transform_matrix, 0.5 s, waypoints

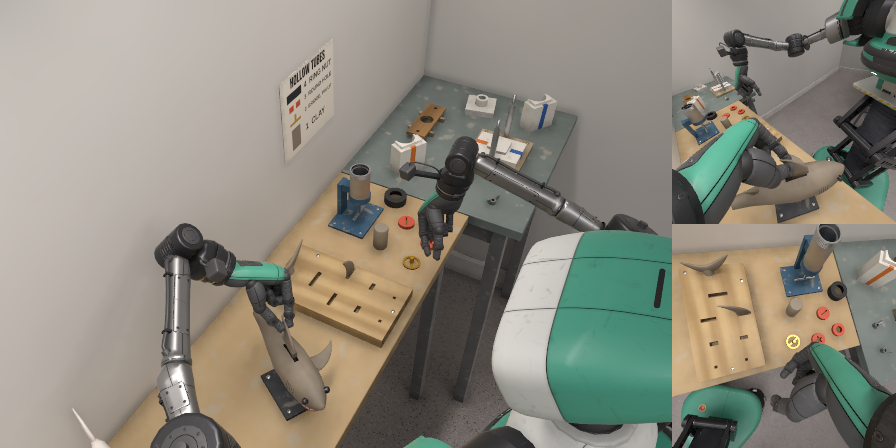R 509 -220 135, -50 33 -80, 78 -23 -58, 16, tips 15 25 124, 15 68 125, 6 44 74, -10 41 66, -21 39 60. L 476 147 212, -49 -5 -87, 0 100 -5, 0, tips 15 -38 124, 16 -53 126, 6 -45 63, -10 -43 56, -22 -41 51. Base. Camera -103 437 1056, 59 -41 -69, -57 -82 -1
right matrix: 0.375 0.779 -0.502 0.509 0.916 -0.228 0.330 -0.220 0.143 -0.584 -0.799 0.135; gripper: 0.016; thumb: 0.015 0.025 0.124; index: 0.015 0.068 0.125; middle: 0.006 0.044 0.074; ring: -0.010 0.041 0.066; little: -0.021 0.039 0.060
left matrix: -0.872 0.001 -0.489 0.476 0.027 0.999 -0.047 0.147 0.488 -0.054 -0.871 0.212; gripper: 0.000; thumb: 0.015 -0.038 0.124; index: 0.016 -0.053 0.126; middle: 0.006 -0.045 0.063; ring: -0.010 -0.043 0.056; little: -0.022 -0.041 0.051
base: 0.000 0.000 0.000

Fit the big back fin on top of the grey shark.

right matrix: 0.375 0.779 -0.502 0.509 0.916 -0.229 0.330 -0.220 0.142 -0.584 -0.799 0.135; gripper: 0.015; middle: 0.007 0.044 0.074; ring: -0.010 0.041 0.065
left matrix: -0.859 -0.070 -0.507 0.479 -0.042 0.997 -0.066 0.146 0.510 -0.036 -0.859 0.207; thumb: 0.016 -0.052 0.120; index: 0.019 -0.039 0.121; middle: 0.006 -0.045 0.064
